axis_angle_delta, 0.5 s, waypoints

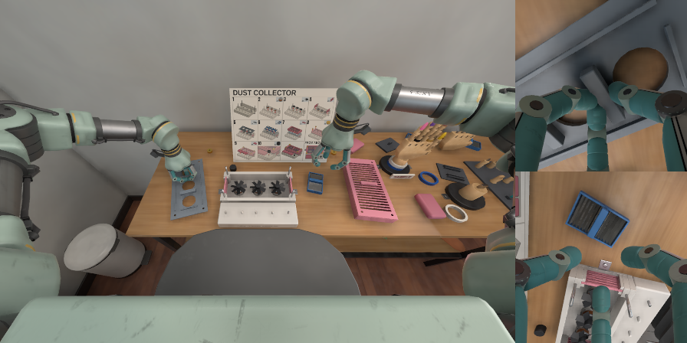R 488 -233 151, 0 0 -100, -97 26 0, 41, tips 0 -28 147, 25 15 147, -24 14 147. L 517 288 21, 1 0 -100, 96 28 1, 8, tips 0 15 146, 6 -8 143, -6 -9 143. Base. Head 0 52. Camera 102 0 591, 61 0 -79, 0 -100 0

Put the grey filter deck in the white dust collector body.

right position: 0.0 0.0 0.0; gripper: 4.1; thumb: 0.0 0.0 0.0; index: 0.0 0.0 0.0; middle: 0.0 0.0 0.0
left position: 0.0 0.0 3.2; rotation: -0.32 0.95 -0.02 0.1; gripper: 0.0; thumb: 0.0 -2.2 -1.2; index: -1.3 1.7 -1.1; middle: 1.3 1.8 -1.2
base: 0.0 0.0 0.0
